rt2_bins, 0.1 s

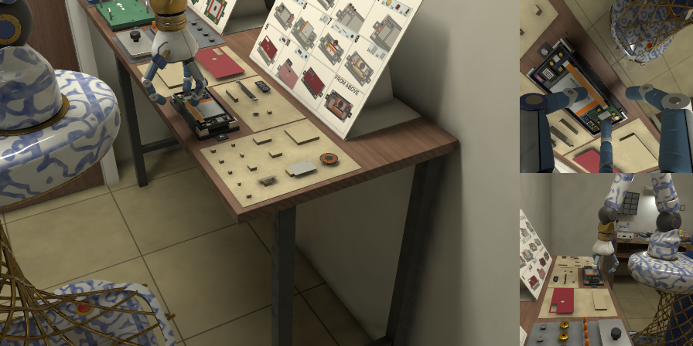R 364 42 844, 0 -6 -100, -39 92 -6, 61, tips 0 -38 141, 34 19 140, -34 19 141. Base. Camera 36 -980 1436, 36 72 -60, 89 -45 -2

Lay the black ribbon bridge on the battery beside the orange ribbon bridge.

0 135 129 130 129 128 130 146 128 128 127 127 128 127 129 128 127 128 128 128
